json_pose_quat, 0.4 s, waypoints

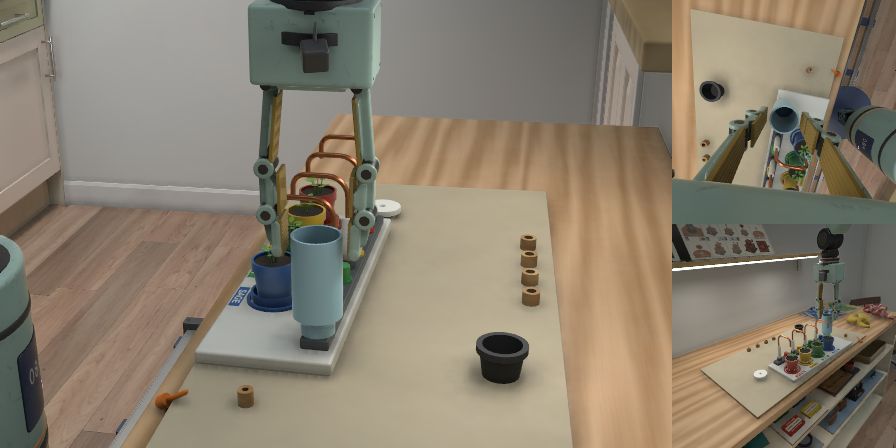R 492 -307 1018, -1 0 -100, -95 31 1, 66. Base. Camera 348 -1257 1412, 16 91 -37, 98 -17 -1
{"arm": {"position": [0.492, -0.307, 1.018], "rotation": [0.002, 0.588, -0.809, -0.004], "gripper": 0.066}, "base": [0.000, 0.000, 0.000]}

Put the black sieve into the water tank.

{"arm": {"position": [0.512, -0.315, 1.069], "rotation": [0.023, 0.660, -0.751, 0.031]}}
